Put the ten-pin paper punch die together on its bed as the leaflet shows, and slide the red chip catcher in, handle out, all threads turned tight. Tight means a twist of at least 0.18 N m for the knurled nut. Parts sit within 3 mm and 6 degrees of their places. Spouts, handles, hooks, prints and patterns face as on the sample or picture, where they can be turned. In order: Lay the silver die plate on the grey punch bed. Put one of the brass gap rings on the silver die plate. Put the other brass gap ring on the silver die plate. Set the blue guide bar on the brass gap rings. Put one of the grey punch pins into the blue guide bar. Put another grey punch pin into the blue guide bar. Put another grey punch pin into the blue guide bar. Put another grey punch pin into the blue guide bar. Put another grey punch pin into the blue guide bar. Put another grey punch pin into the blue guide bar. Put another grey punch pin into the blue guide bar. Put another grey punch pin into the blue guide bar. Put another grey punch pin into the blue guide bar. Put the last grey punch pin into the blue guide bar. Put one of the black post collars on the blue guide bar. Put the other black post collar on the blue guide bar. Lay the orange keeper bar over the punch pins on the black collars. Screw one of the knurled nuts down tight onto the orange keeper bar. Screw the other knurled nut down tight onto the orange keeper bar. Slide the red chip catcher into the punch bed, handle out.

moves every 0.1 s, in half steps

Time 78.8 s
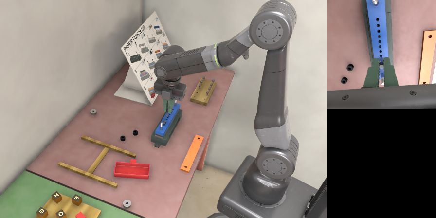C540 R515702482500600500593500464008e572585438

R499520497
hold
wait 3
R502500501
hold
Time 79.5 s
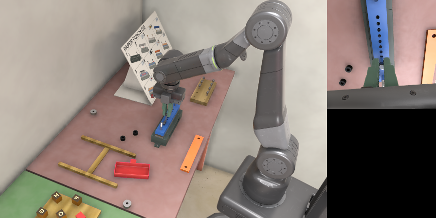C540 R515704482500600500593500464008e570586439

R502500501
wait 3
R503502499
R503504499
R503508499
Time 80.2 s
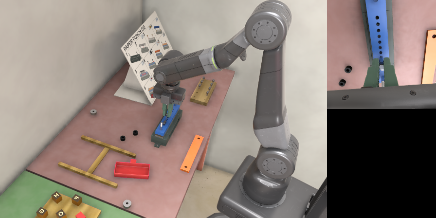C540 R515705482500600500593500464008e570586439

R501510498
R500510500
R502510501
R503510499
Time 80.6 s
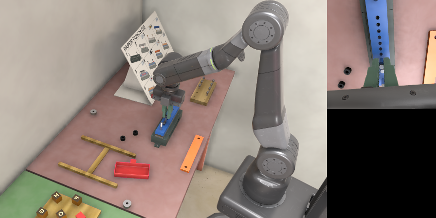C540 R515707482500600500593500464008e568586440

R503510499
R500510500
R500512500
R501512498
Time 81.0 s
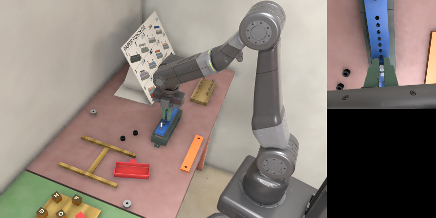C540 R515710482500600500593500464008e567587440

R503510499
R502510501
R502508501
hold
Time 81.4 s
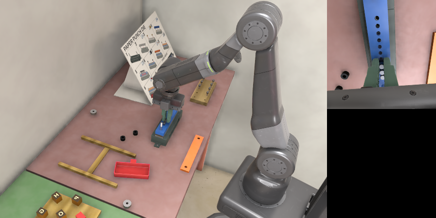C540 R515712482500600500593500464008e565588441

hold
R500498500
hold
R503500499
R503500499
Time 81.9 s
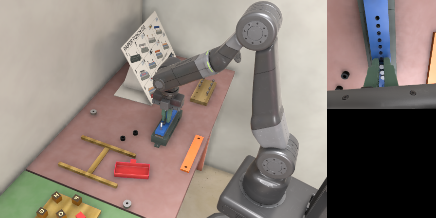C540 R515712482500600500593500464008e565588441

R503500499500500500514
hold
hold
hold
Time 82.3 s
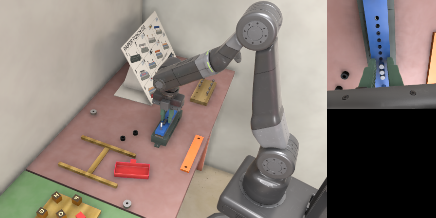C540 R515712482500600500593500464022e565588441

hold
hold
R500492500
R502480501
R510466508
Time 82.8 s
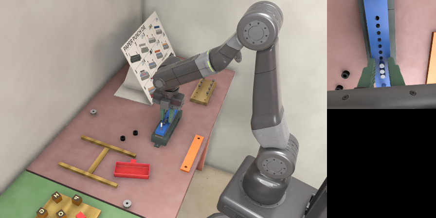C540 R515711482500600499593500464022e566587441

R527454531
R545452552
R558466570
R565482579
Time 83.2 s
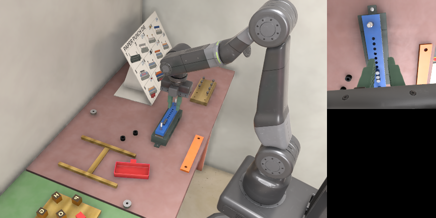C540 R521702490500600499593500464022e574585442

R568494584
R568502582
R567508581
R567512581
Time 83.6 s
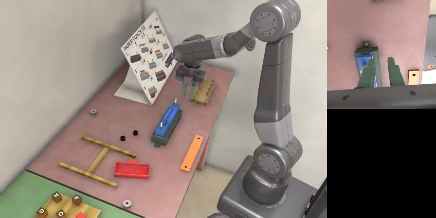C540 R537702510500600499593500464022e577586449

R567516579
R567520579
R565526579
R563530578
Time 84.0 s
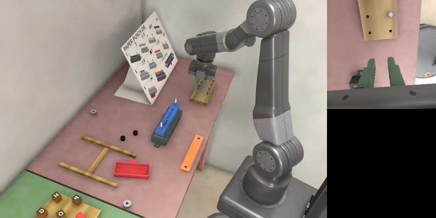C540 R551706527500600499593500464022e578589461

R560530575
R554530564
R540524544
R523514525
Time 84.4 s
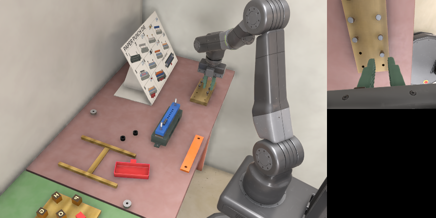C540 R562713541500600499593500464022e579594473

R509504510
hold
hold
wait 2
R499498496
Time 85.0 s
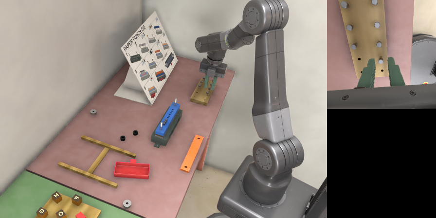C540 R563714543500600499593500464022e579595474

R498498495
hold
hold
hold
R499506496
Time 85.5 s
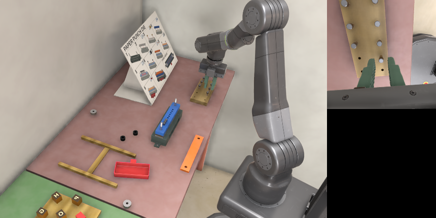C540 R563714542500600499593500464022e579595474

R498514495
R498524495
R499528497502500501500
R499522497
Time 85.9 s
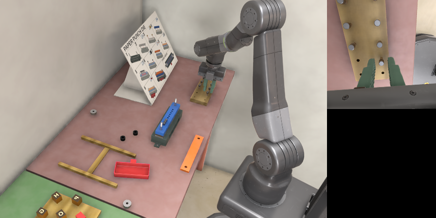C540 R563718542500600500593500464022e577596476

R501512498
R501504496
hold
hold
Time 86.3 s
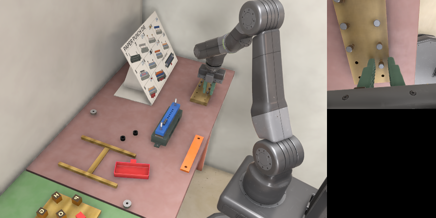C540 R563720542500600500593500464022e577597477

R501498498500500500478
hold
hold
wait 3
R499496497
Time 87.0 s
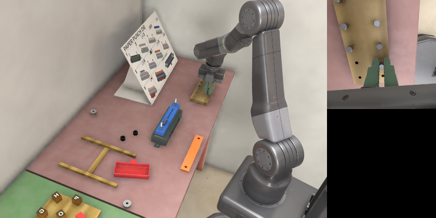C540 R563720542500600500593500464008e577597477

R499484497
R501466498
R499448497
R496440492
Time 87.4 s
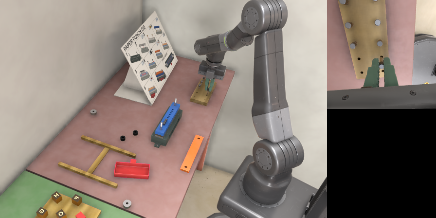C540 R563714542500600500593500464008e578595473

R478448471
R459462449
R444472431
R437478420
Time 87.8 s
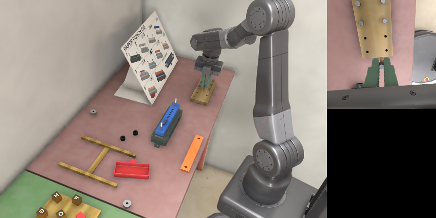C540 R555705533500600500593500464008e579590463

R435482415
R434486417
R434488417
R434488417
